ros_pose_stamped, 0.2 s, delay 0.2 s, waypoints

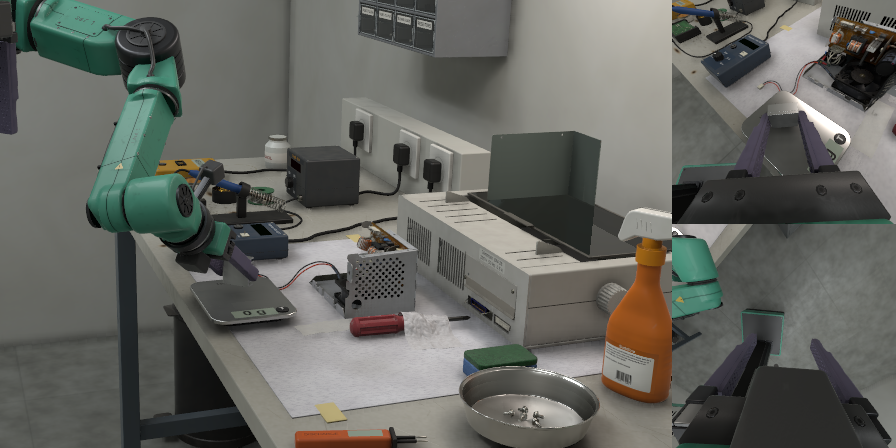R 371 -182 1105, 0 0 -100, 0 -100 0, 80. L 475 180 857, 0 79 -61, 100 2 1, 39. Camera 1148 -1000 1327, -39 88 -28, 91 41 3
right_pose: {position: {x: 0.3713, y: -0.1825, z: 1.1047}, orientation: {x: -1.000, y: 0.000, z: 0.001, w: 0.001}}
right_gripper: {position: 0.0800}
left_pose: {position: {x: 0.4751, y: 0.1798, z: 0.8570}, orientation: {x: -0.627, y: -0.642, z: -0.314, w: 0.311}}
left_gripper: {position: 0.0392}

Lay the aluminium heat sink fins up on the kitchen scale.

right_pose: {position: {x: 0.3711, y: -0.1822, z: 1.1048}, orientation: {x: -1.000, y: 0.000, z: 0.000, w: 0.001}}
left_pose: {position: {x: 0.4743, y: 0.1794, z: 0.8546}, orientation: {x: -0.628, y: -0.628, z: -0.326, w: 0.324}}
left_gripper: {position: 0.0291}
